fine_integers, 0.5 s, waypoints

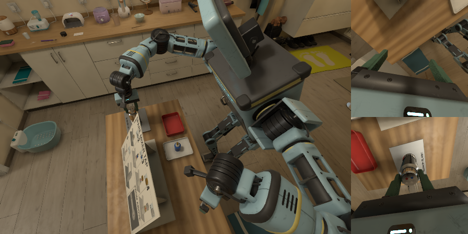R 606 -157 154, 0 -1 -100, 100 2 0, 46. L 382 371 239, 0 0 -100, -78 -63 0, 110. Base. Camera 515 457 825, -15 -59 -80, -96 28 -3
60618,-15677,15372,21912,22376,-72,4586,38237,37129,23889,28331,-13519,-38,11000,0,0,0

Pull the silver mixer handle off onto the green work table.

60647,-15679,16054,21921,22377,-69,3000,38248,37118,23884,28331,-13520,-40,11000,-3,-4,0
